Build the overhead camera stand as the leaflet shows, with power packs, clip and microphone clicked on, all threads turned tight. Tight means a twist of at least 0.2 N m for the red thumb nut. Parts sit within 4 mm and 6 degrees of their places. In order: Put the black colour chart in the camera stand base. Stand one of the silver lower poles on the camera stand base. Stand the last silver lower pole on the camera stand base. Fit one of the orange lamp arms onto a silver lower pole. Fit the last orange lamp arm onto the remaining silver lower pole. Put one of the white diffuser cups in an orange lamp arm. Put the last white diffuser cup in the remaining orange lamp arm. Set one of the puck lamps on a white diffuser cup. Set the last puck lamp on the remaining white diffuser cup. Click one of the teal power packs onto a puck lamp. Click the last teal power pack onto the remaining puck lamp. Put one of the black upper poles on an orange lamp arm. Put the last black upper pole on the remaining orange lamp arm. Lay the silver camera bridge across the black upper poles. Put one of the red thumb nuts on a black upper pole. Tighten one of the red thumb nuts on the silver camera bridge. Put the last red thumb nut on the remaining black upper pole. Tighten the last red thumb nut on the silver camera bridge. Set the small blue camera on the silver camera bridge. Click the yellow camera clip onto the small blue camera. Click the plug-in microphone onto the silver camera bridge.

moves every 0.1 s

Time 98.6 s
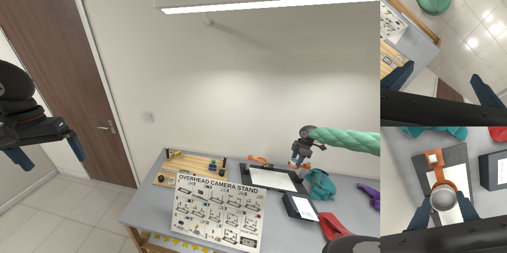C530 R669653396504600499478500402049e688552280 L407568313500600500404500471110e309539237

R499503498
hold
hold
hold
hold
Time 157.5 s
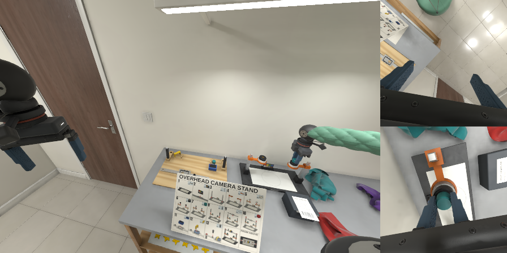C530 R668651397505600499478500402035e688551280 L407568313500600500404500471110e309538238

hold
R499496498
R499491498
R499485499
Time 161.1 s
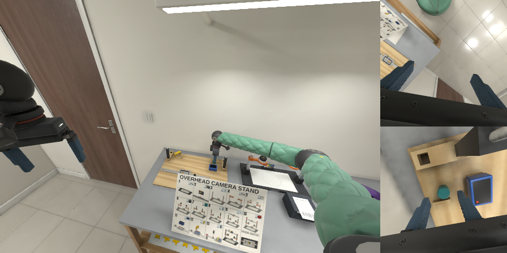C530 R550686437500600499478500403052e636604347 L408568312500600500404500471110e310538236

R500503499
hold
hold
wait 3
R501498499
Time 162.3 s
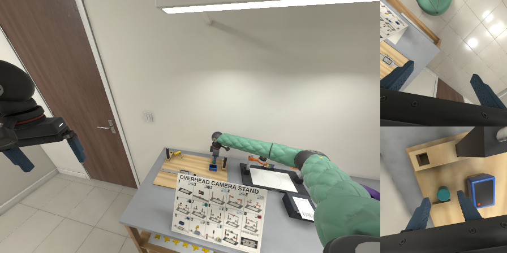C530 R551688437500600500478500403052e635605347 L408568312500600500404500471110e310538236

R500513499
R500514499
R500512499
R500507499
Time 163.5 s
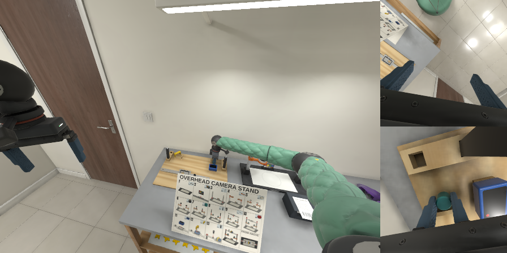C530 R551696437500600500478500403027e633608347 L408568312500600500404500471110e310538236

hold
R500498499500500500500
hold
hold
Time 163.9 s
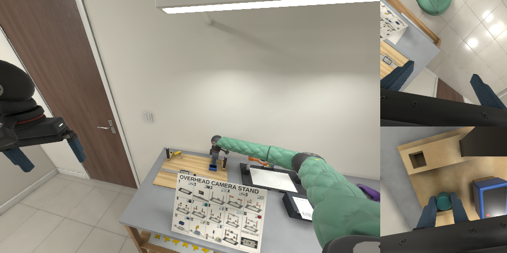C530 R551696438500600500478500403027e633608347 L408568312500600500404500471110e310538236

R500492499
R500483498
R502469498
R503459497e504485504
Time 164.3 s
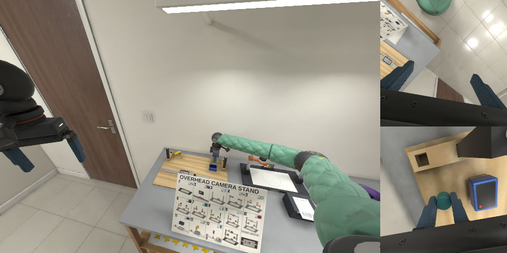C530 R551688437500600500478500403027e635606346 L408568312500600500404500471110e310538236

R506452497e507482503
R507452496500500501500e508483501
R511454494
R514456493
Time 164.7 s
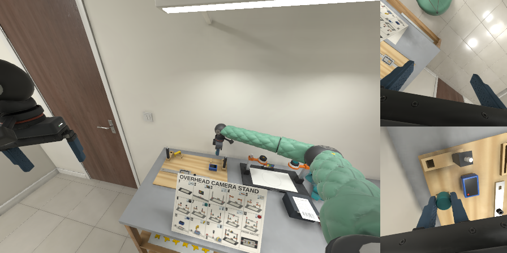C530 R555668436499600501478500403027e642597345 L408568312500600500404500471110e310538236

R517460491
R519464491
R524466489500500501500
R529468486
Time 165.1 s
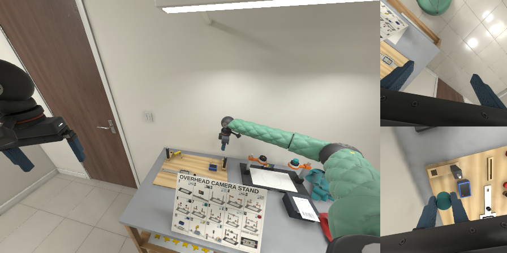C530 R562655432499600501478500403027e650590340 L408568312500600500404500471110e310538236

R534472484
R535476484500500501500
R536482483
R539485481
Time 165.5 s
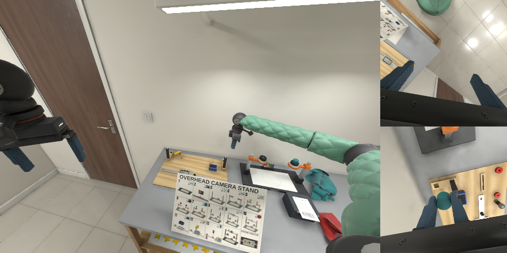C530 R579645425498600501478500403027e661583329 L408568312500600500404500471110e310538237

R543487480e524482473
R548488478500500501500
R550489477
R549491476
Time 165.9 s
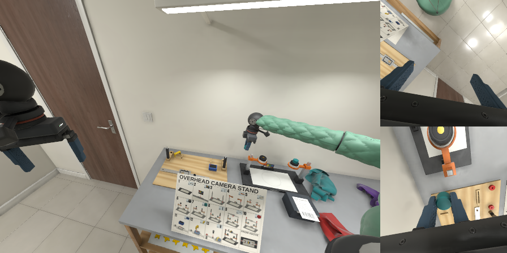C530 R599641416497600501478500402027e673574315 L408568312500600500404500471110e310538237

R548493477
R546497479500500501500
R540501482
R532506484
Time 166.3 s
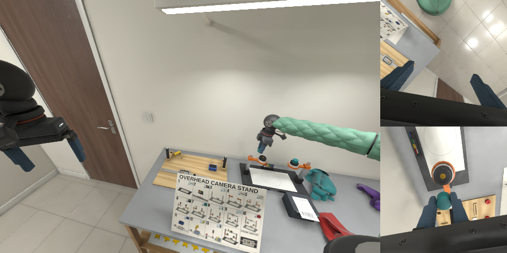C530 R617641409495600501478500403027e681565301 L407568313500600500404500471110e309539237

R523511488
R515515492
R507513496
R502509498
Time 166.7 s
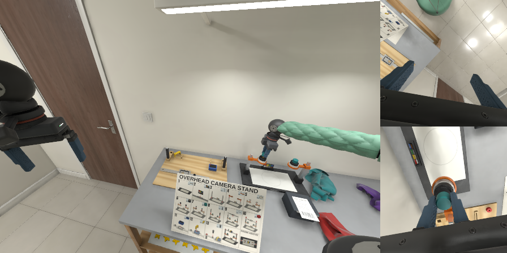C530 R623647406496600501478500402027e683563296 L407568313500600500404500471110e309539237

R500503498
hold
hold
R499498498
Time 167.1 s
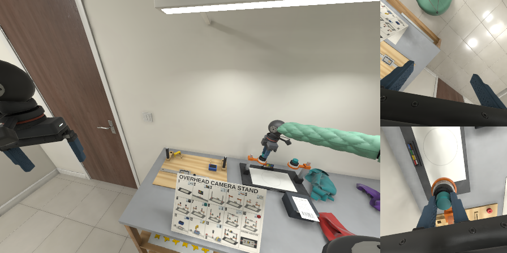C530 R623648406496600501478500402027e683563296 L407568313500600500404500471110e310539237

hold
hold
R499498499
R498498499
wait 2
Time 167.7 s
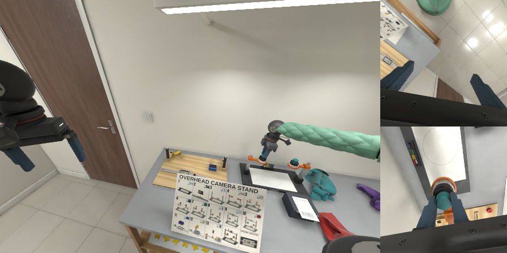C530 R623648406496600501478500403027e683563296 L407568313500600500404500471110e310539237

hold
R500499499
R500500499
R499501499
R499501499
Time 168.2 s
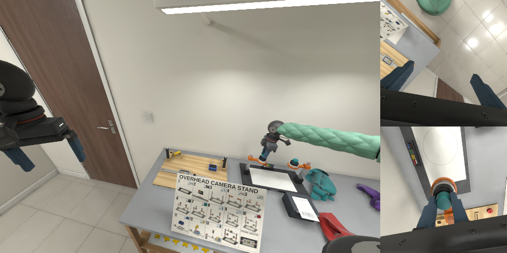C530 R623649406496600501478500403027e683564297 L407568313500600500404500471110e310539237

hold
R499500499
hold
R499500498
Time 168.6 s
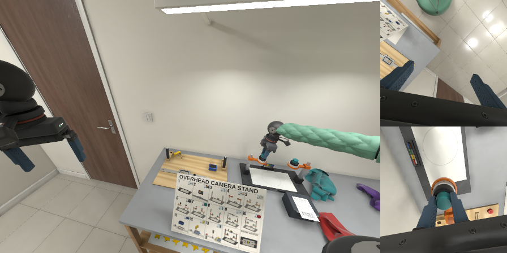C530 R623650406496600501478500403027e682564297 L407568313500600500404500471110e310539237

R500500498
R500500499
R499500499
R499501499
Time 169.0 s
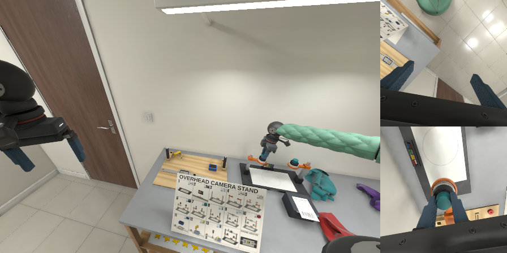C530 R623651406496600501478500403027e682564297 L407568313500600500404500471110e310539237

hold
hold
hold
R499501499
R499502499
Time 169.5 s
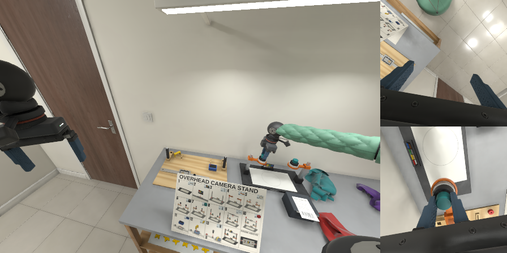C530 R623651407496600501478500403027e682564297 L407568313500600500404500471110e310539237

R498504498
R498506498
R498507499
R498508499
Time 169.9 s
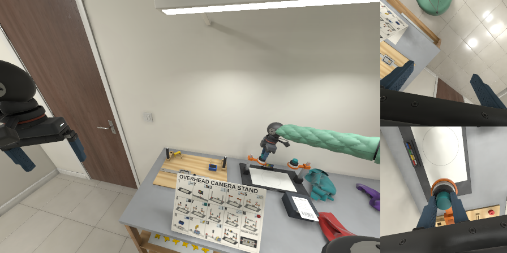C530 R623652407496600501478500403027e682565298 L408568313500600500404500471110e310539238

R498508499
R498508498
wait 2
R498504498
R498500498
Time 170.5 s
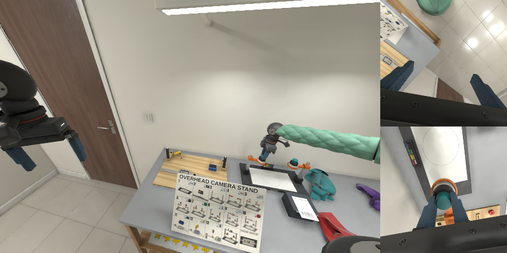C530 R623652407495600501478500403027e682565298 L408569313500600500404500471110e310539238

R498498498
R498497498500500500515
R499497498
hold
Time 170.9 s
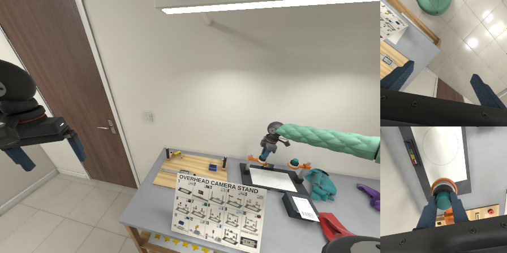C530 R623651407495600501478500403035e682564297 L408568313500600500404500471110e310539237

hold
R499496498
R499491498
R498485499
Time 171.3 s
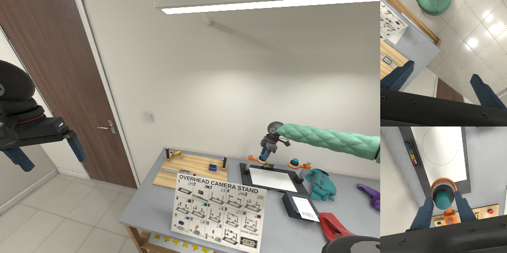C530 R622650406495600501478500403042e682564297 L407568313500600500404500471110e310539237

R495480500
R489479501
R475483505
R462489509
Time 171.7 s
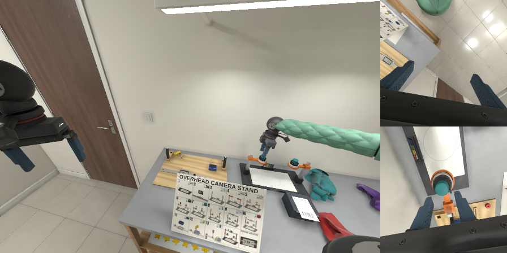C530 R618643408495600501478500403042e682564299 L407568313500600500404500471110e309539237

R451495512500499499500
R447499513499500498500e478522541
R444501513e474522544
R446502513500500499500e473524541
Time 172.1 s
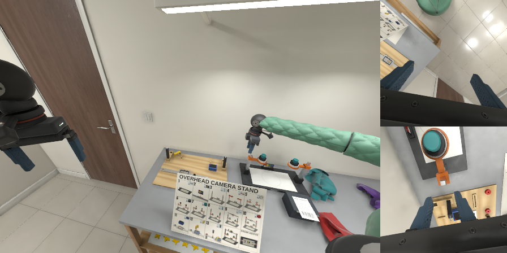C530 R599642413497600500478499402042e674572313 L407568313500600500404500471110e310538237

R448506511e471524540
R452509511500500499500e470524538
R457513510500500498500
R462519508
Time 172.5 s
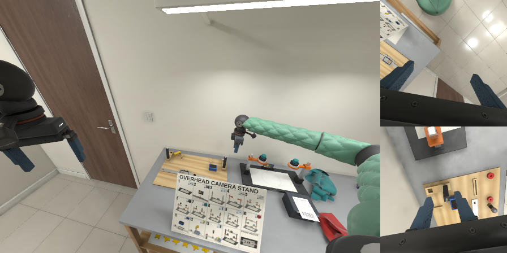C530 R576647419499600500478499402042e664581327 L408568312500600500404500471110e310538237

R471523506
R478527504
R486527502501500499500
R492525500
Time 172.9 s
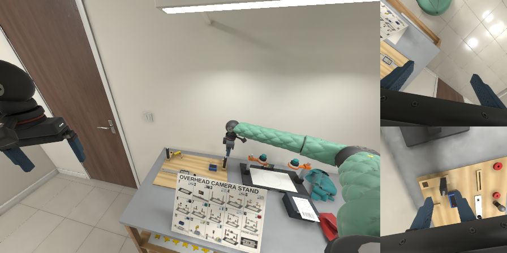C530 R567658421500600500478500402042e657588332 L408568312500600500404500471110e310538236

R496517500
R499509499
R499503498
hold
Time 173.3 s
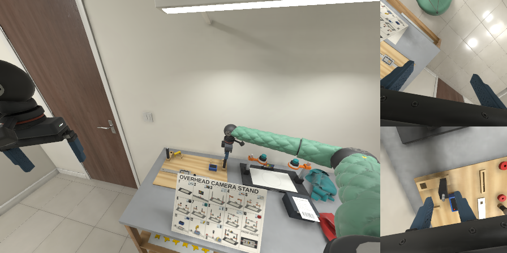C530 R566664421500600500478500402042e656590333 L408568312500600500404500471110e310538237

hold
R500498499
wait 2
R500498499
R501498499
hold
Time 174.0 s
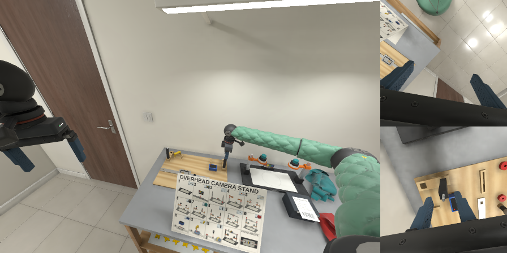C530 R566664421500600500478500402042e656590333 L408568312500600500404500471110e310538237

hold
hold
R499503499
R499510498
R499518498
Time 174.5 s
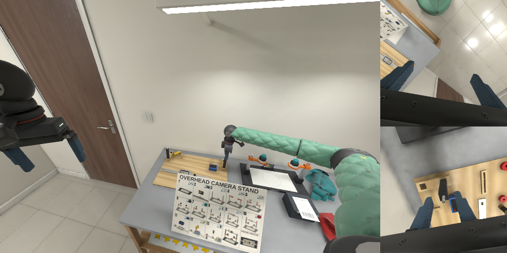C530 R566666421500600500478500402042e656591333 L408568312500600500404500471110e310538237

R500523499
R500524499e492508506
R499520499e492507506
R499512499
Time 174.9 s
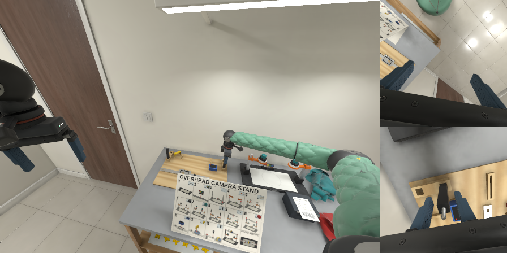C530 R566676421500600500478500402042e654594334 L408568312500600500404500471110e310538237

R499507498
R500503498
R500501499
R500499499
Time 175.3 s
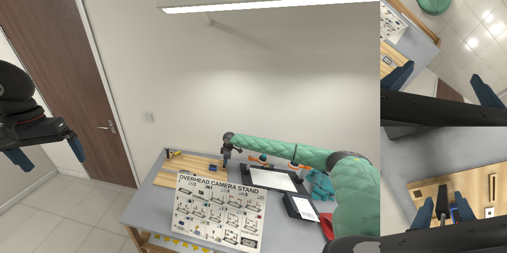C530 R566679421500600500478500402042e654595334 L408568312500600500404500471110e310538237

hold
R500499499500500500460
hold
hold
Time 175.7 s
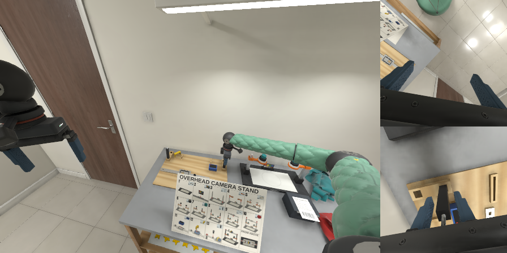C530 R566679421500600500478500402029e654595334 L408568312500600500404500471110e310538237

hold
hold
hold
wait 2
R499491499
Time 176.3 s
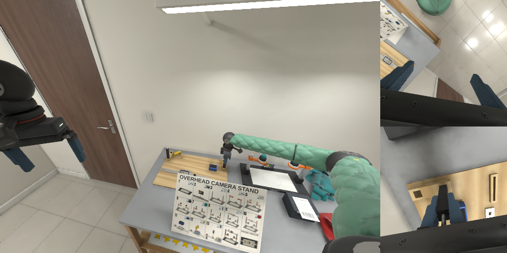C530 R566679421500600500478500402017e654595334 L408568312500600500404500471110e310538237

R500484499
R501476499
R502469498
R506464498
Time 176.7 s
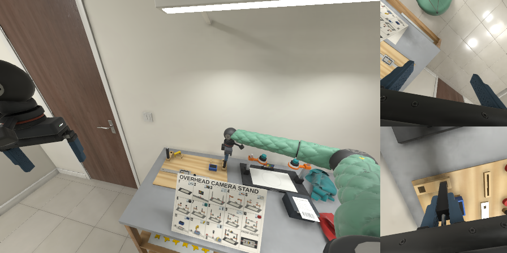C530 R567668421500600500478500402017e656592333 L408568312500600500404500471110e310538236

R512463499
R519465500
R524466500
R532469500
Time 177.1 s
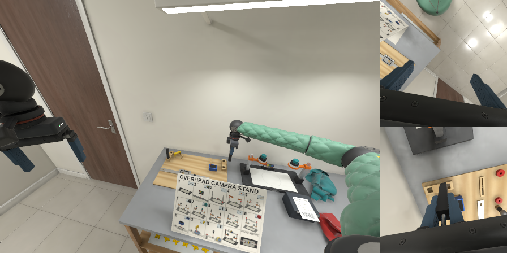C530 R576654422500600500478500402017e661586329 L408568312500600500404500471110e310538237

R538470500
R543473500
R548475500
R550478500
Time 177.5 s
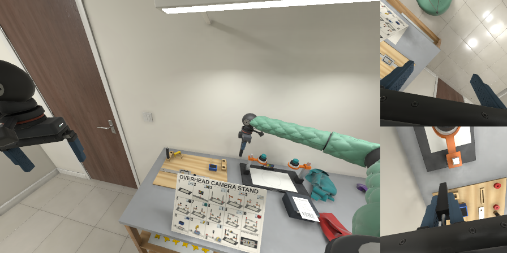C530 R595644422500600500478500402017e668578321 L408568312500600500404500471110e310538237

R551480500e512486485
R552482500e512485484
R553483499
R552483496
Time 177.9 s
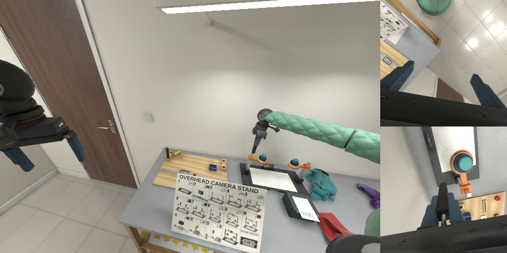C530 R617637423500600500478500402017e675571311 L408568312500600500404500471110e310538237

R551483492500500499500
R551482488
R550482484
R549482480
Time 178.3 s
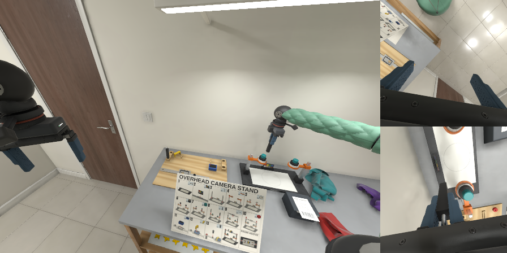C530 R639630418501600500478500402017e681564300 L407568312500600500404500471110e309539236

R548483477
R546483475
R545483473
R546484472
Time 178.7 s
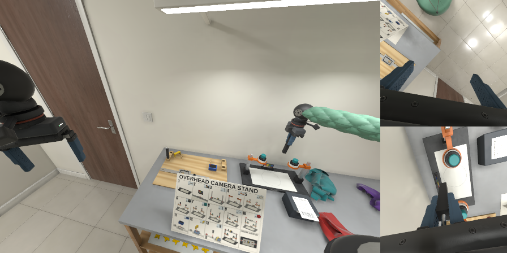C530 R658624407501600500478500402017e686555286 L407568313500600500404500471110e309539237

R547486472
R544489473e505488477
R542492474e504491480
R537497477e503493484
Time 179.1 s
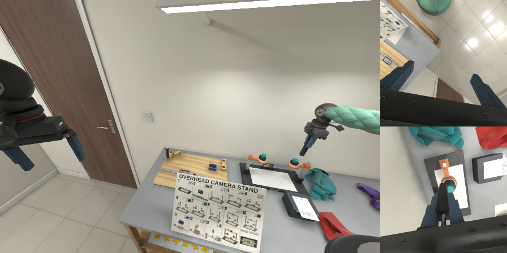C530 R677620397501600500478500402017e689547273 L407568313500600500404500471110e309539237

R531501481e502494488
R522509486
R514513490
R507512494
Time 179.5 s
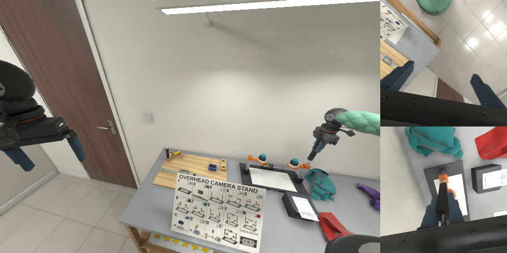C530 R685625393500600500478500402017e689545268 L407568313500600500404500471110e309539237

R503508496
R500503498
hold
hold
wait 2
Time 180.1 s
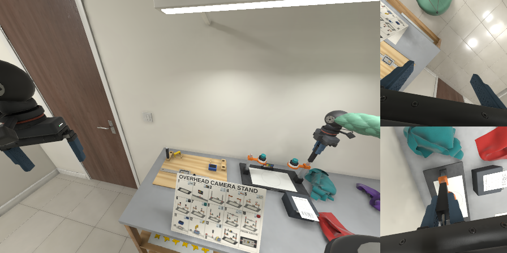C530 R686628392501600500478500402017e690545268 L407568313500600500404500471110e309539237

R498497499
hold
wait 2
R499498498
R500499498
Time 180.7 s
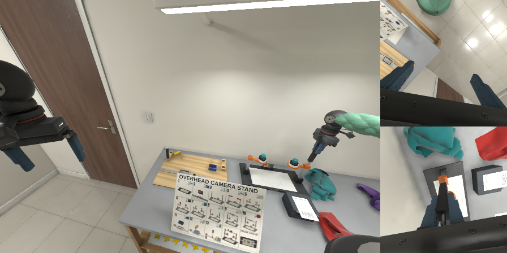C530 R686627392501600500478500402017e689545268 L407568313500600500404500471110e309539237

R500500499
R500501499
R499501499
R499501498
